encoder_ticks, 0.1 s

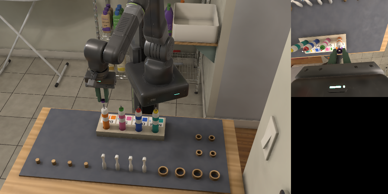R joints 44 24 93 0 64 -18, 324 -342 200, 0 0 -100, -43 -90 0, 18. Torso joints 504. Base. Camera 1273 -495 1026, -72 25 -65, 33 94 0
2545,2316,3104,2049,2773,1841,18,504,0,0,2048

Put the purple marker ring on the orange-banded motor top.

2544,2318,3106,2049,2769,1841,0,504,0,0,2048
